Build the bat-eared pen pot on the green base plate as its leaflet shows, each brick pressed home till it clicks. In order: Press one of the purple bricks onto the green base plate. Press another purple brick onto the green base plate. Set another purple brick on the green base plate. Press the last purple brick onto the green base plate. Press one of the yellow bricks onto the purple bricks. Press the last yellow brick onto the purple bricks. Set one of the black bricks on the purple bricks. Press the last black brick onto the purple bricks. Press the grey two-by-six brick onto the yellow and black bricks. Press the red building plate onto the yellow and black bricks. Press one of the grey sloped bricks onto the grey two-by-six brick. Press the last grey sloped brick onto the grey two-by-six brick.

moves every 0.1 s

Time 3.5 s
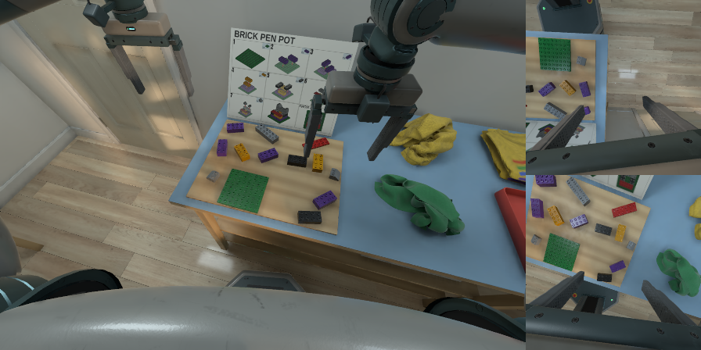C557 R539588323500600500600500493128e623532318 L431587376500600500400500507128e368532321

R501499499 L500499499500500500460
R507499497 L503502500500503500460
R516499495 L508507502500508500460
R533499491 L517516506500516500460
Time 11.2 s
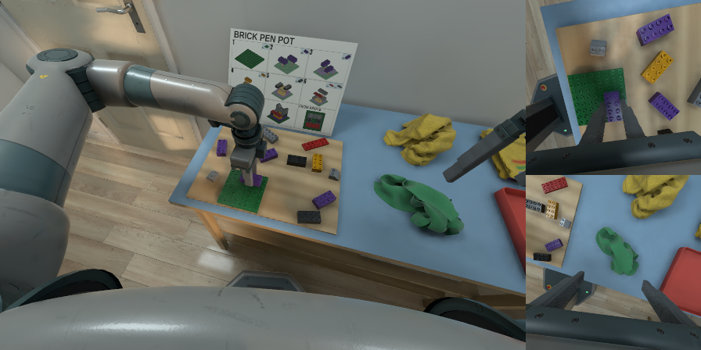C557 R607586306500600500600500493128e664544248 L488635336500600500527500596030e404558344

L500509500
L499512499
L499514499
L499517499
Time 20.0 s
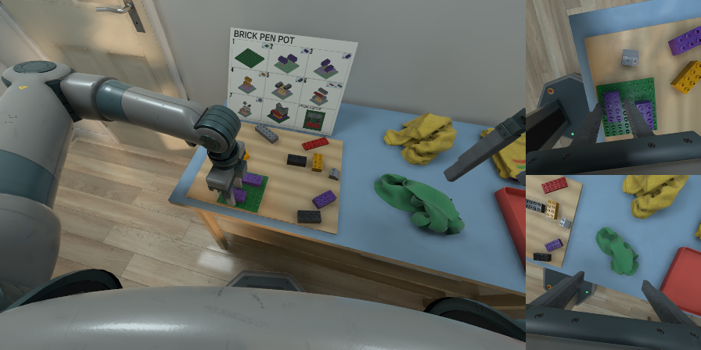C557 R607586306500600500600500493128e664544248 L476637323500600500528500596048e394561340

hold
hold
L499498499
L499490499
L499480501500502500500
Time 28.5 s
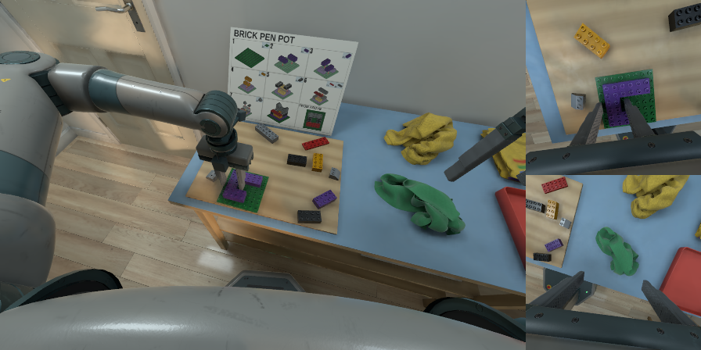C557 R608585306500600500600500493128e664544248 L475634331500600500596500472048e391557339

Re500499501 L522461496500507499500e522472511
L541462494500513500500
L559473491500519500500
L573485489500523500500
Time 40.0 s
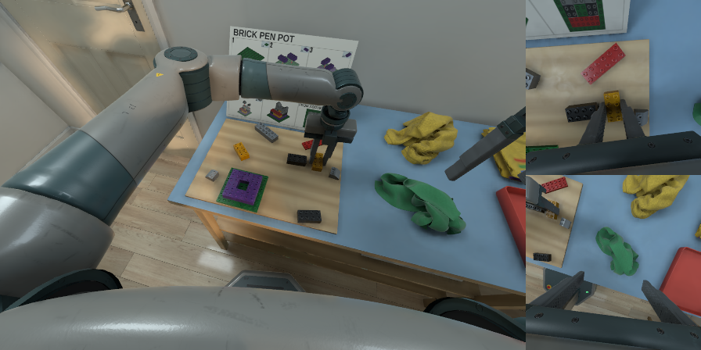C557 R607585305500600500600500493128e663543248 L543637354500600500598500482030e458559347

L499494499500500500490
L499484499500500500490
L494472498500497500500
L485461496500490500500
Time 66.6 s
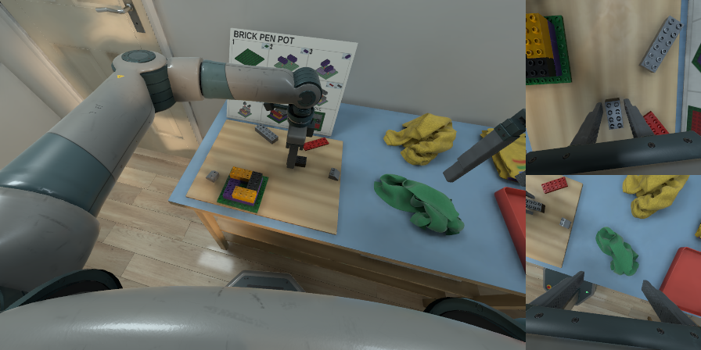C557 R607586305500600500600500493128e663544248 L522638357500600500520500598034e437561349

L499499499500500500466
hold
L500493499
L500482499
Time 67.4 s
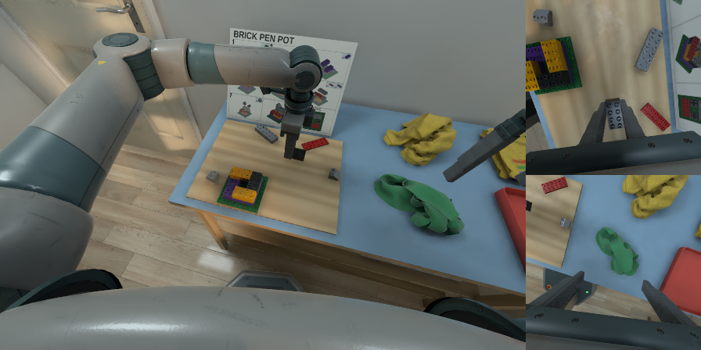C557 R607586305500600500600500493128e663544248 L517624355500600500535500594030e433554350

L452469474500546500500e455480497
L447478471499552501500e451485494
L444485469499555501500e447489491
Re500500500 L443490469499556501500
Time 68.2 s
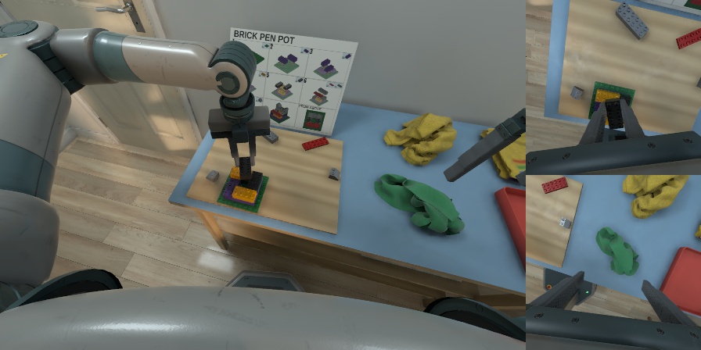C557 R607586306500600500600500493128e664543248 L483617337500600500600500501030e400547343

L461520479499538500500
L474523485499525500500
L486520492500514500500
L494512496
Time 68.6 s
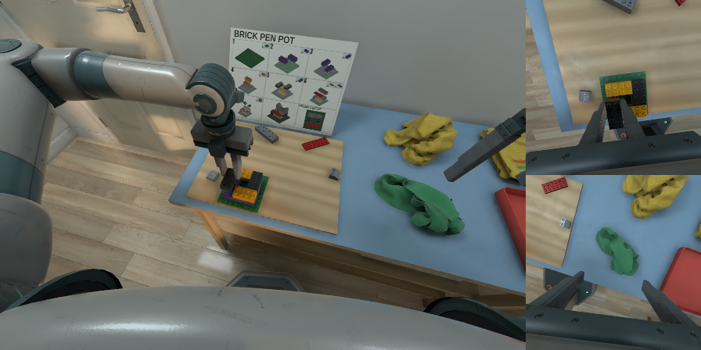C557 R608586306500600500600500493128e664543248 L475623332500600500596500473030e390552339

hold
hold
hold
L499504499
L499508499
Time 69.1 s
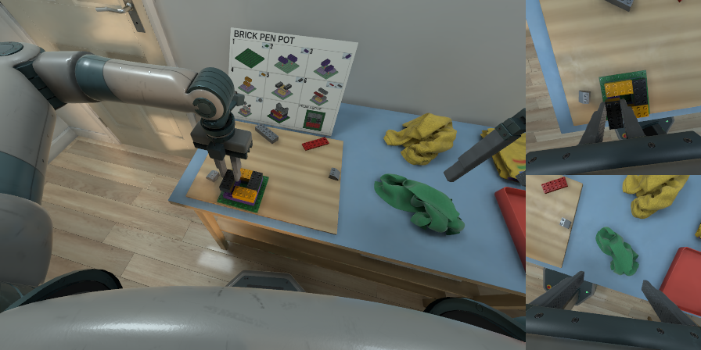C557 R608586306500600500600500493128e664543248 L474624332500600500596500472030e390553338

L500511499
L500511500
L501510500
L501509500
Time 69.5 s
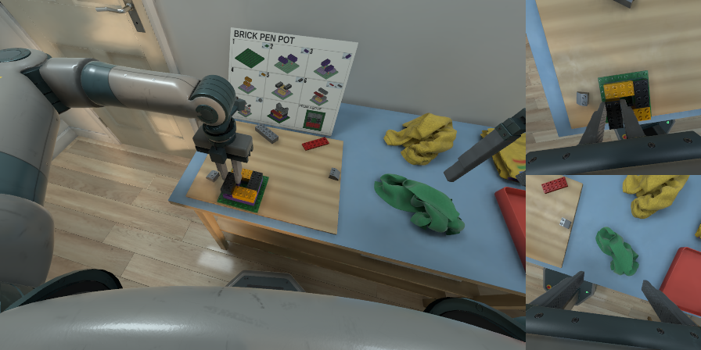C557 R608586306500600500600500493128e664543248 L475628332500600500596500472030e390556338

L500508500
L500508499
L499510499
L499514499
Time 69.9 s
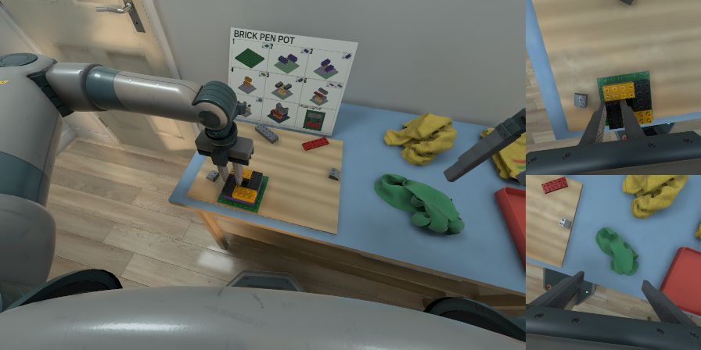C557 R607586306500600500600500493128e664543248 L475631332500600500596500472030e391558339

L499516499
L499519499
L499517499
L499516499500500500500
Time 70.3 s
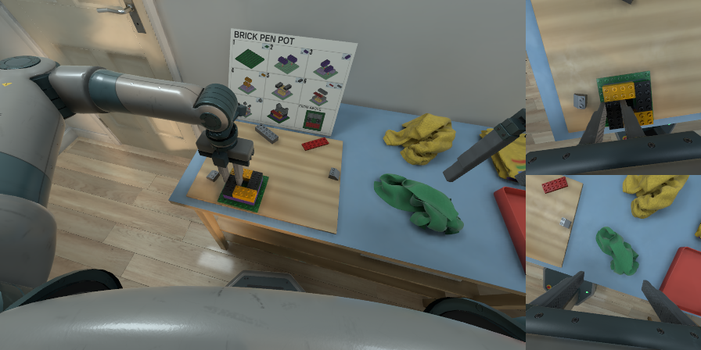C556 R607586306500600500600500493128e664543249 L475632333500600500596500472030e391559339

L499509499
L499501499
L499500499
L499499499
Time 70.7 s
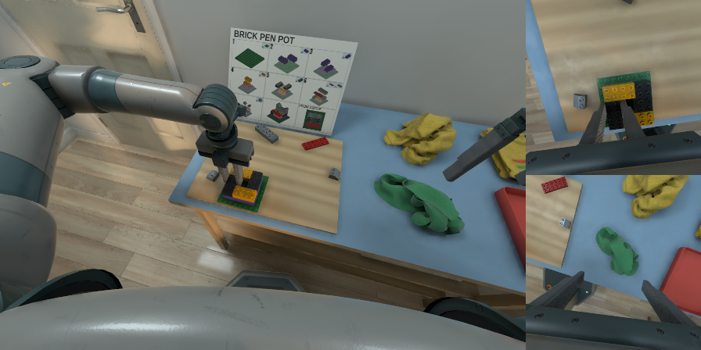C557 R607586306500600500600500493128e664543248 L475632333500600501596500472030e391559339

hold
hold
hold
L499500499500500500518
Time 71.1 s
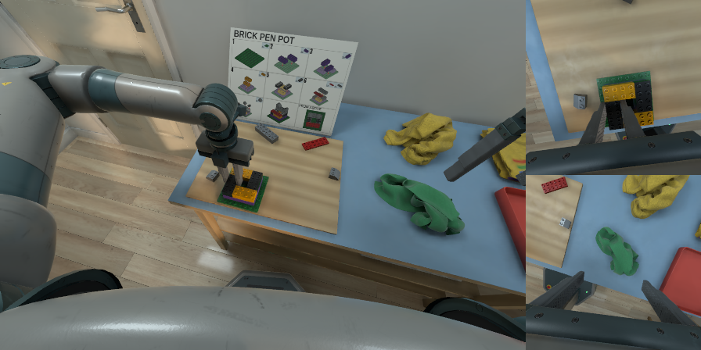C557 R607586306500600500600500493128e664543248 L475632332500600500596500472030e391558338

hold
hold
hold
L499493499
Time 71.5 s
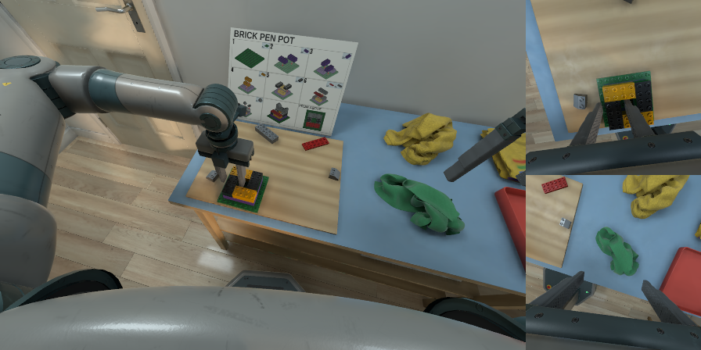C557 R607586306500600500600500493128e664543248 L475632332500600500596500472048e391559338

L499483499
L503472508500495500500
L510466522500488500500
L519470541500479500500
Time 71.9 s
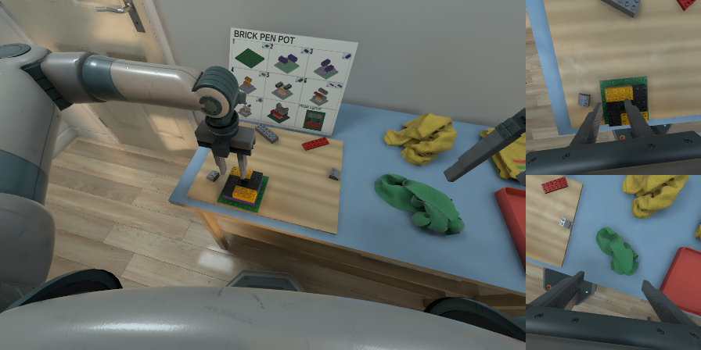C557 R608586306500600500600500493128e664543248 L477624336500600500598500479048e392554339

L526482557500470500500e526488512
L531495568500464500500e535493515
L533503573500462500500
L534509574501461500500
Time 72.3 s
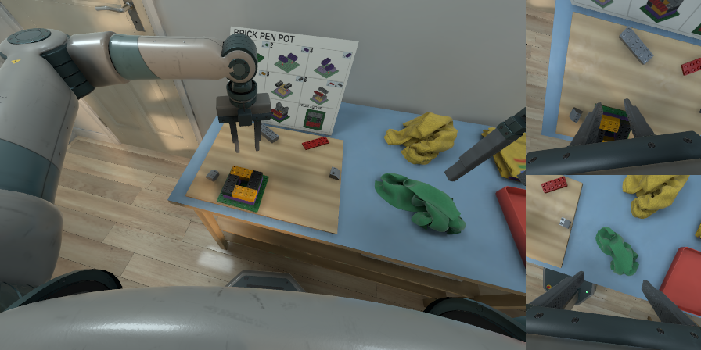C557 R607585305500600500600500493128e664543248 L487621358499600499598501518048e402550344

L534510575501461500500
L532514572502462500500
L529518566502465500500
L523521553502472500500
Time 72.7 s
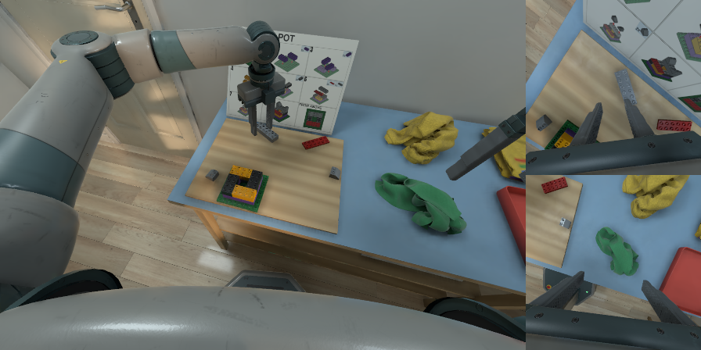C557 R607584305500600500600500493128e663543248 L496624378499600498585502552048e418553348

L516522537502480499500
L508518521502488499500
L503512510
hold
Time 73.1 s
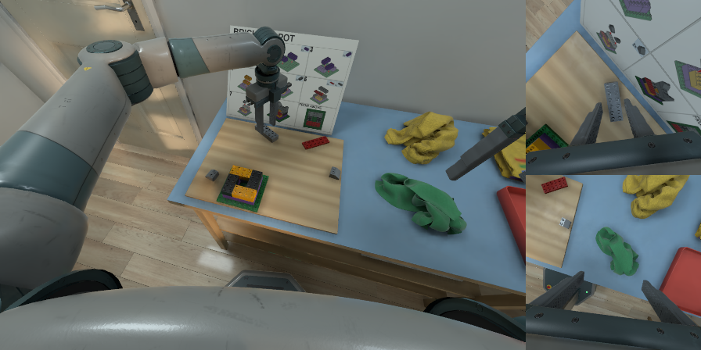C557 R607584305500600500600500493128e663543248 L500630388500600499574501567048e425557349

hold
hold
hold
Re500495500 L499506499
L499512499
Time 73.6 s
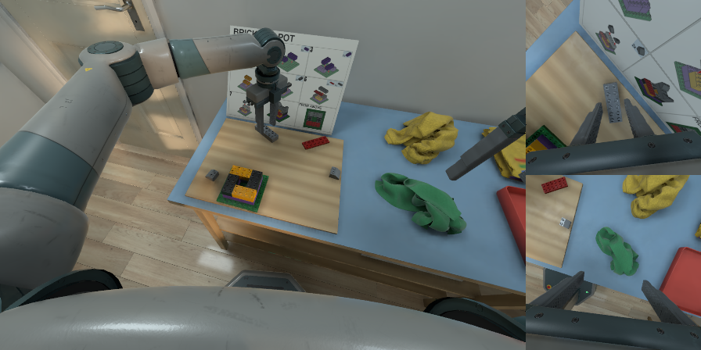C557 R607584305500600500600500493128e663543248 L501631389500600500574500567048e425557349

L499515499
L499515498
L499509499
hold
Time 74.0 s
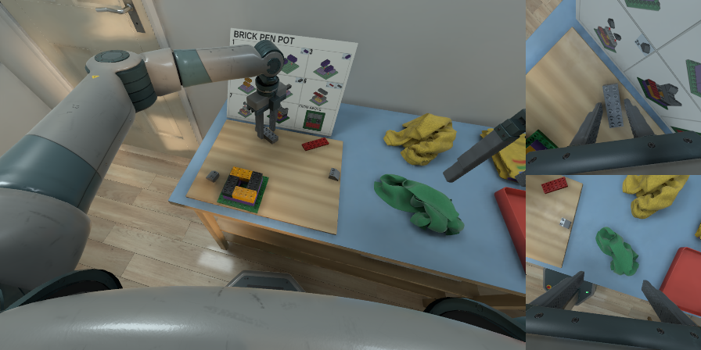C557 R607586305500600500600500493128e664543247 L501638388500600500574500567048e426561348

hold
hold
L499499499500500500460
L499499499500500500460
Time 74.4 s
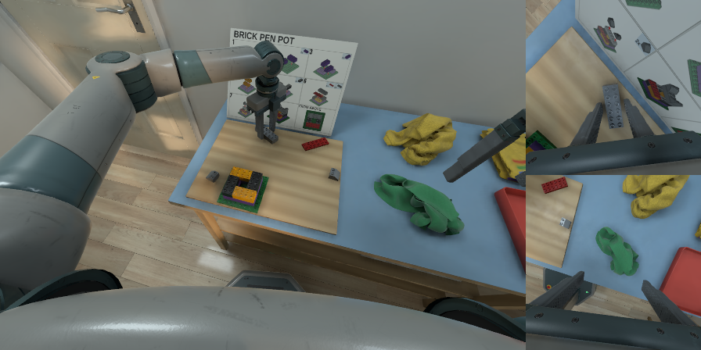C557 R607586305500600500600500493128e664543247 L501638388500600500574500567034e426561348

L499499499500500500466
hold
L499498499
L500488499
L499476497
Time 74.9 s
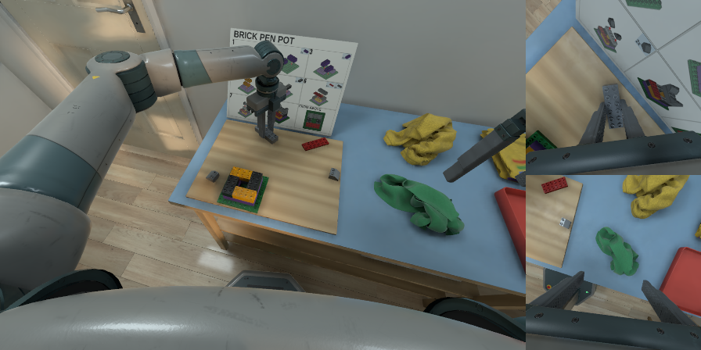C557 R607586305500600500600500493128e664543247 L501638388500600500574500567030e426561348

L496462488501497500500
L491454475500493500500
L485457455500486500500e471475497
L480464439499481500500
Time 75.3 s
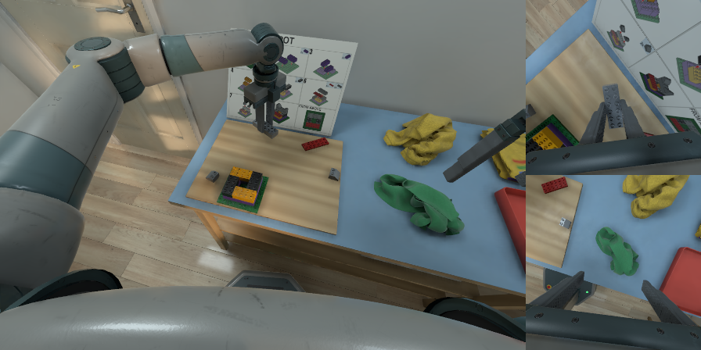C557 R607586305500600500600500493128e663543247 L499625382500600501569499572030e420554348

L476475427499478500500
L474482422499476500500
L473487420498476500500
L474491422498476501500
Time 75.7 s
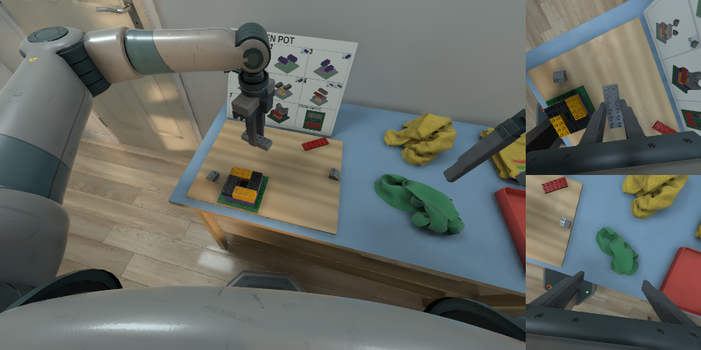C557 R607586305500600500600500493128e664543247 L491618358501600502549498587030e407550345

L478501431498479501500
L482512444498483501500e486506495
L488521463498489500500
L492524480
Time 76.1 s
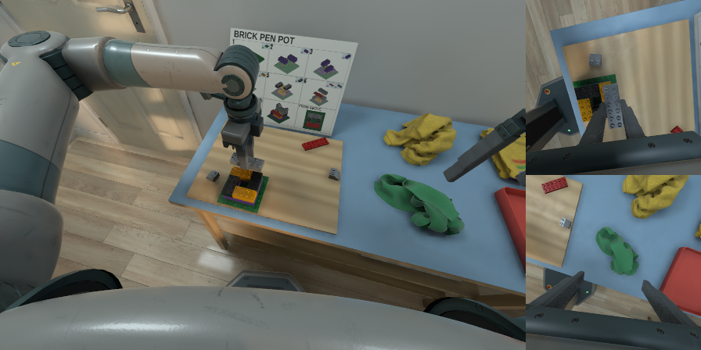C557 R607586306500600500600500493128e664543248 L486619341500600501531499595030e401552343

L496518491
L498510496500499500500
hold
hold
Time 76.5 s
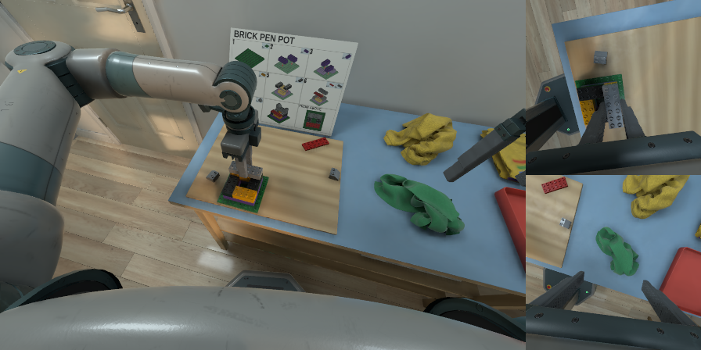C557 R607586306500600500600500493128e664543247 L485624337500600500528500596030e400555343

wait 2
L499500500
L499501500
L499503500
L499506499
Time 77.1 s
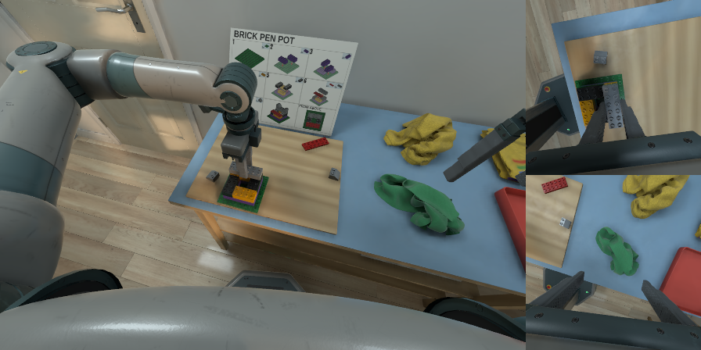C557 R607586306500600500600500493128e664543248 L485625337500600500528500596030e400555343

L499510499
L499514499
L499517499
L499521499
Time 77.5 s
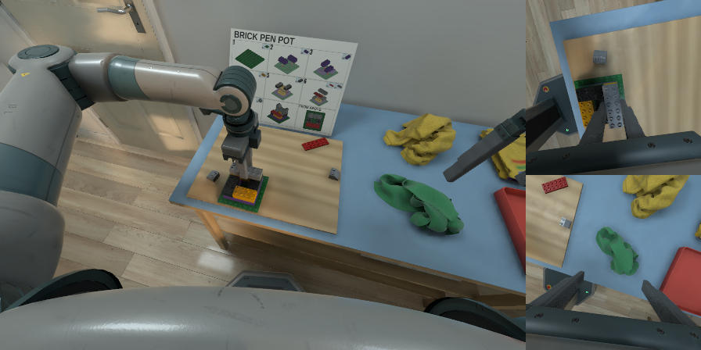C556 R607586306500600500600500493128e664543248 L485627338500600501528499596030e400556343

L499520499
L499517499
L499509499
L499501499
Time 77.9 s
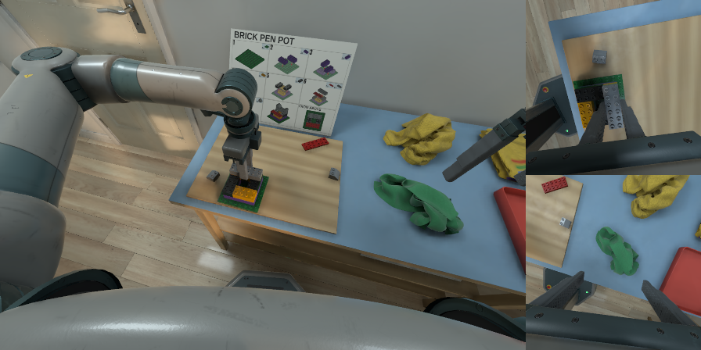C556 R607586306500600500600500493128e664544249 L485628338500600500528500596030e400557344

L499500499
hold
hold
hold
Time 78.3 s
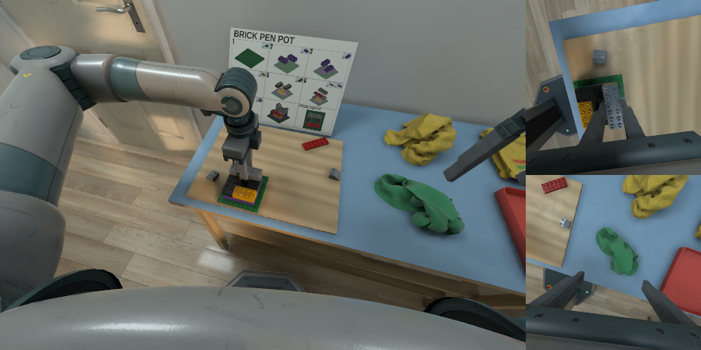C557 R607586306500600500600500493128e664543248 L485627338500600500528500596030e400557343

hold
hold
L499499499500500500518
hold
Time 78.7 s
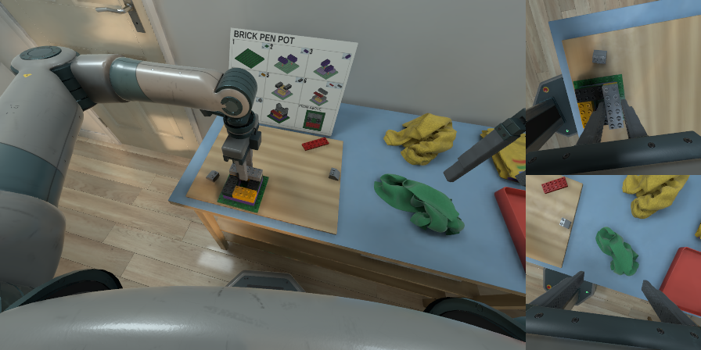C557 R607586306500600500600500493128e664543248 L485627337500600500528500596048e400557343

hold
hold
L500494499
L500484499
L507473504500497500500
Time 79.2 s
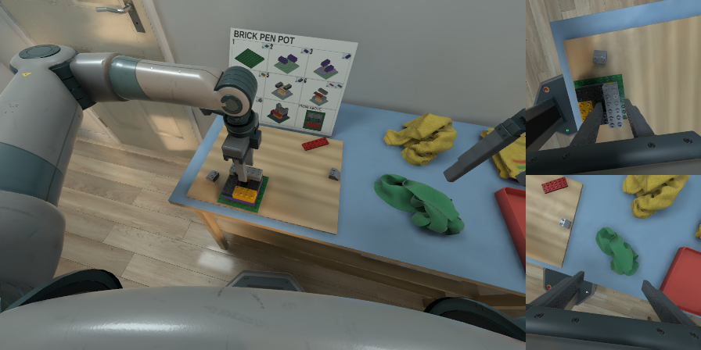C557 R607586306500600500600500493128e664543248 L485626337500600500528500596048e400556343

L518466512500494500500
L535470522500489500500
L550482533500485500500
L560496539500482500500
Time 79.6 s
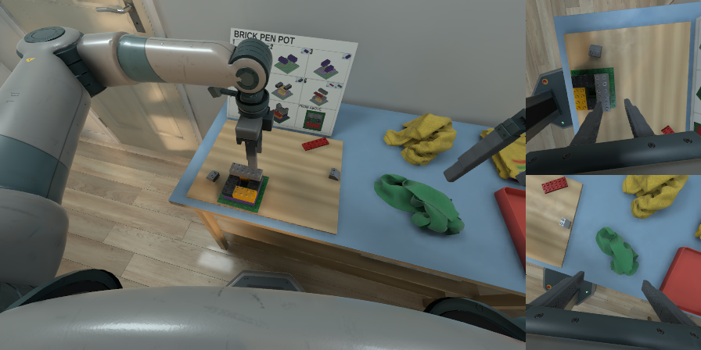C557 R608586306500600500600500493128e664543248 L494617344500600500518500598048e410550346

L565505542500480499500e564503512
L566511543501480499500e567506509
L567514543501479499500e571506506
Re500502501 L567517543501479500500
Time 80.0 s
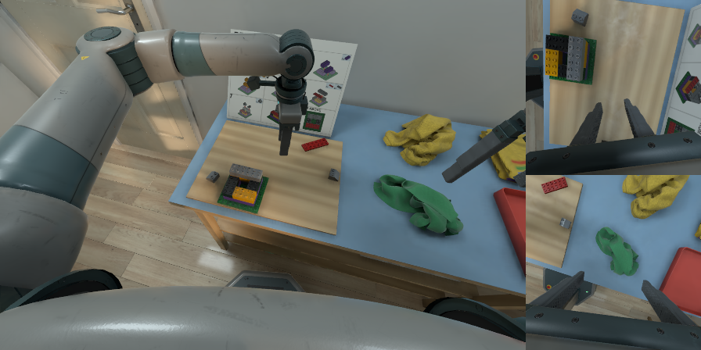C557 R607587306500600500600500493128e663544247 L513619356499600499499501600048e431552349

L567518543501480499500
L563519542502481499500
L557523538502483499500
L545524530502486499500
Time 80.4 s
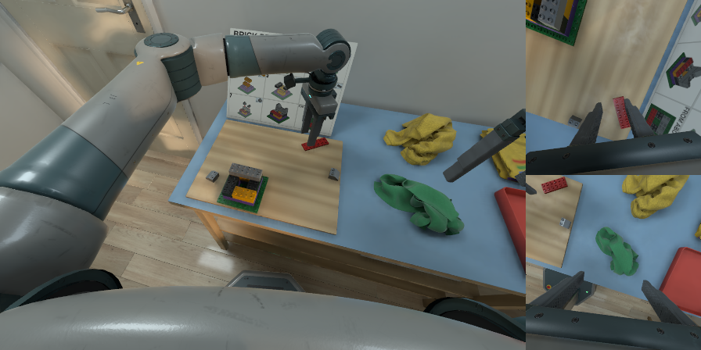C557 R607586305500600500600500493128e663543248 L536626371499600498474501597048e455555348

L531523520502490499500
L516519511502494499500
L506511506
L501505502
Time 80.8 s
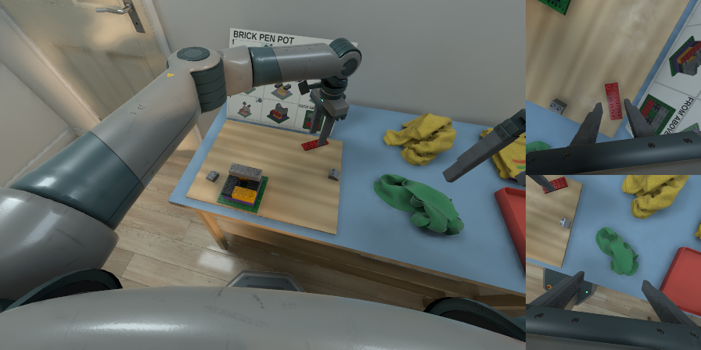C557 R607586305500600500600500493128e663543248 L544632377500600499466501594048e465559346

hold
hold
hold
L499507499
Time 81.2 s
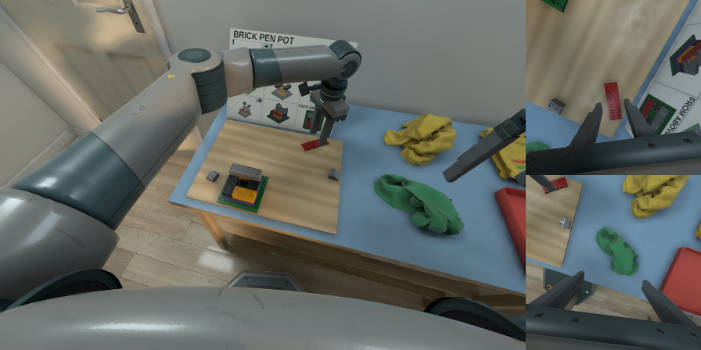C557 R607586305500600500600500493128e663543248 L545633377500600500466500594048e465559346

L499515499
L499520499
L499518499
L499512499
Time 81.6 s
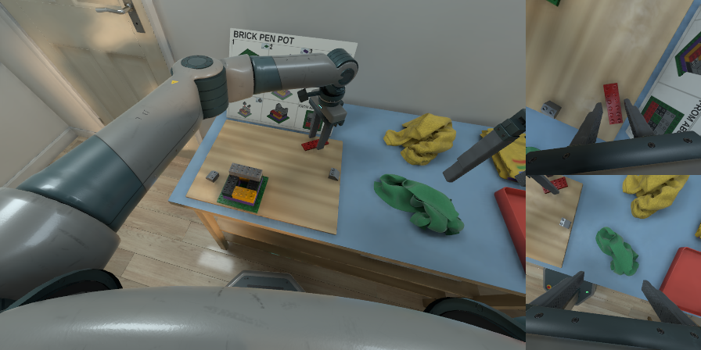C557 R607586305500600500600500493128e663543248 L545638377500600500466500594048e466562345

hold
hold
hold
hold
L499499499500500500460
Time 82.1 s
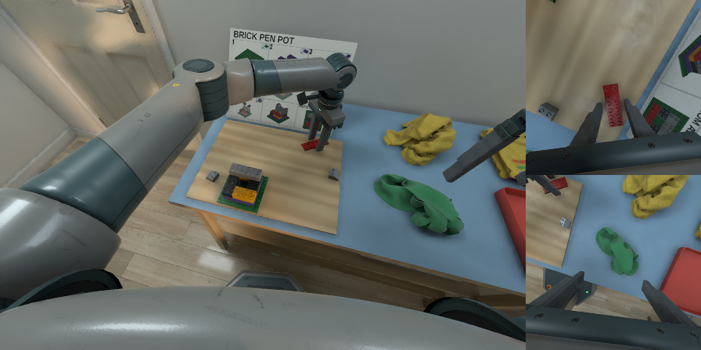C557 R607586305500600500600500493128e663543248 L545640377500600500466500594048e466563345

L499499499500500500460
L499499499500500500466
hold
L499493499
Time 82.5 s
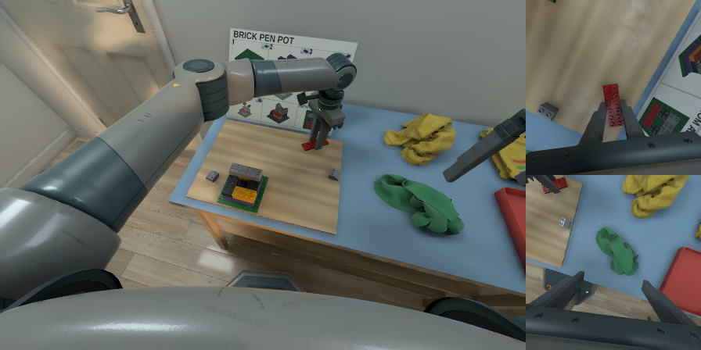C557 R607586305500600500600500493128e663543248 L545640377500600500466500594030e466563345

L499484499
L495470496500501500500
L488458490500503500500e484476506
L475454479500507500500e470472510
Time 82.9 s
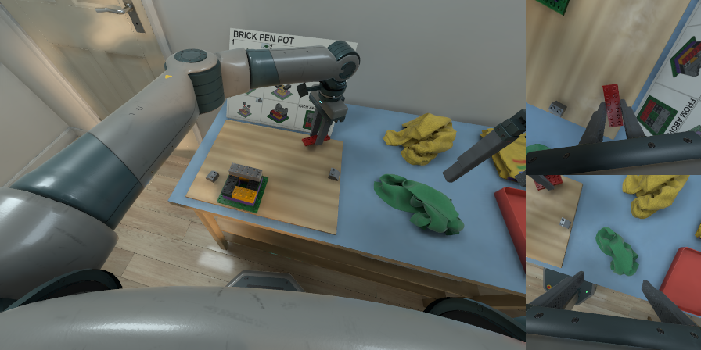C557 R607586305500600500600500493128e663543248 L543631375500600500467500595030e463559346

L461456468500511500500
L450465458499514500500
L443472452499515500500
L440478449499516501500
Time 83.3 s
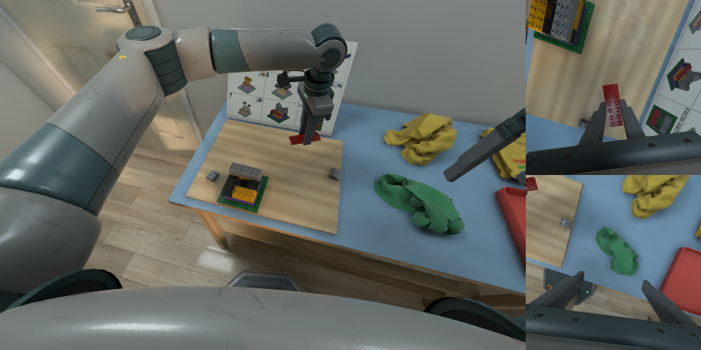C557 R607585305500600500600500493128e663543248 L528619363501600501482499598030e446551349

L439482448499516501500
L438484448498517501500
L438486448498517501500e443493495
L437489447498517501500e444493493
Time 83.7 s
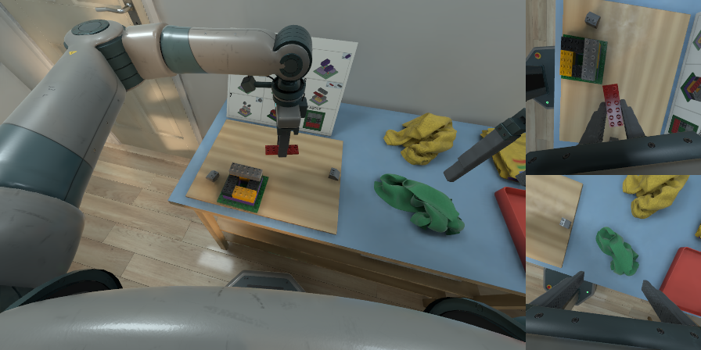C557 R607586305500600500600500493128e663543248 L511614348501600501498499600030e425549349

L437493447499517501500e445495490
L439496448499517501500e447497488
L443499451499516501500
L451505458499513501500
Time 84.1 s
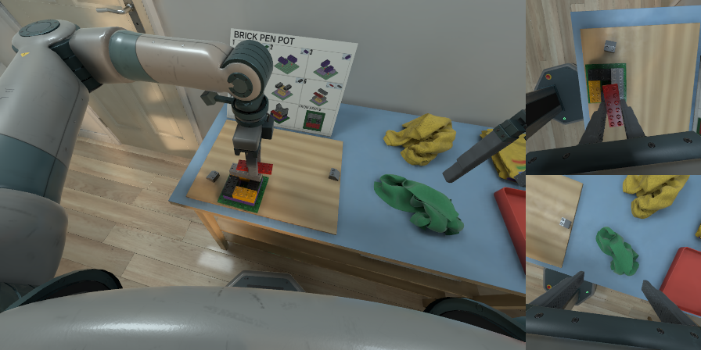C557 R607586306500600500600500493128e664543247 L490613330501600501519499598030e408548346

L460514465499511501500
L471522475499508501500
L481525484
L490520491
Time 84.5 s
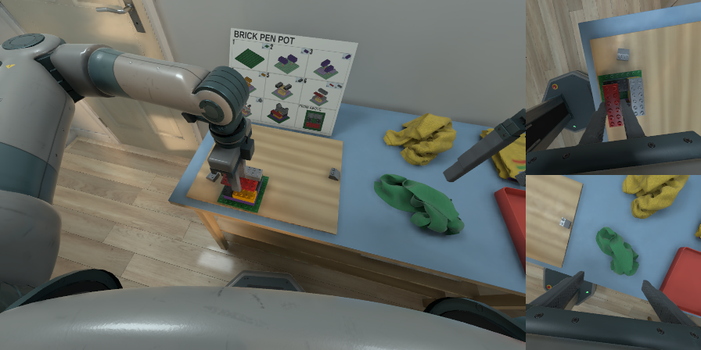C557 R607586306500600500600500493128e664543248 L481619323500600500527500596030e399552343

L495512496499501500500
L498505498
hold
hold
hold
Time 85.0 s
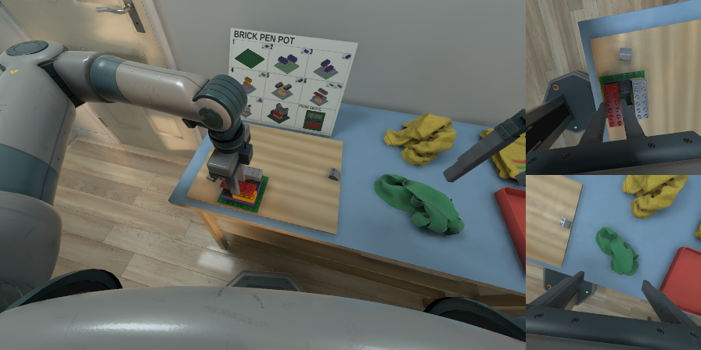C557 R607586306500600500600500493128e664543248 L480622322500600500528500596030e398554342

L499504499
L499509499
L499514499
L499515499
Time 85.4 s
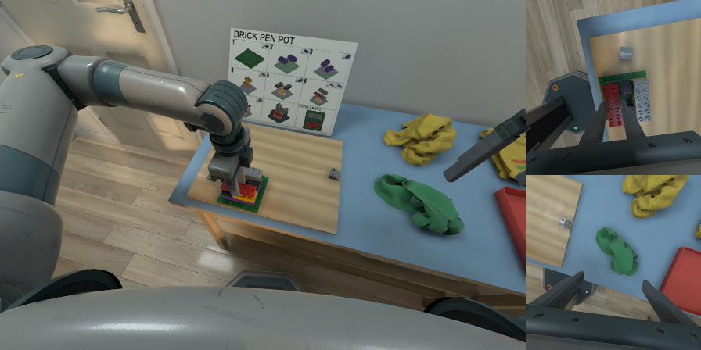C557 R607586306500600500600500493128e664543248 L480624322500600499528501596030e398556342

L499512499501500500500
L499510499
L499512499
L499515499
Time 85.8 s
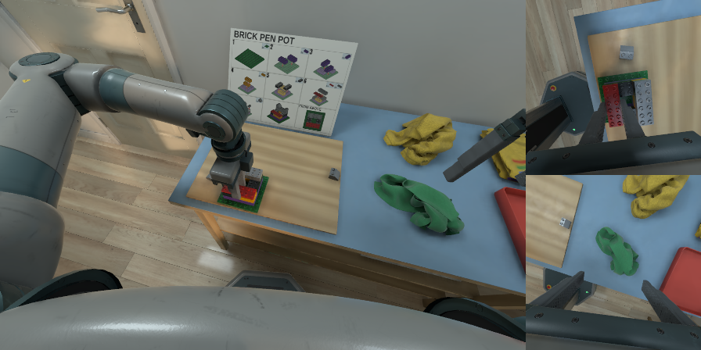C557 R607586306500600500600500493128e664543248 L480628322500600500528500596030e398559342

L499517499
L499520499
L499519499
L499516499
